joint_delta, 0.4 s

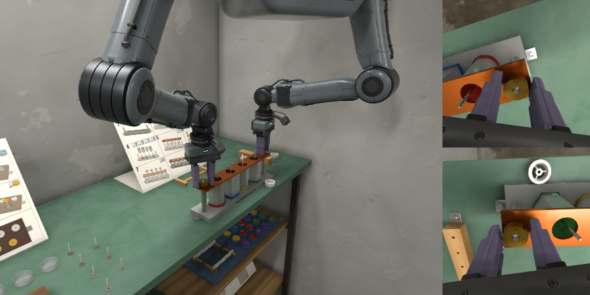R joints -23 10 -16 108 -15 -83 5, 265 -167 118, 0 -1 -100, -48 88 -1, 36. L joints -26 32 -35 116 -31 -75 69, 149 153 118, 0 0 -100, 13 99 0, 36. Torso joints 728. Base. Camera -549 508 521, 80 -48 -35, -51 -86 0

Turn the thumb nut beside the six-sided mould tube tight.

R531514531482224513215500 L438455524508728490713500 B500500500
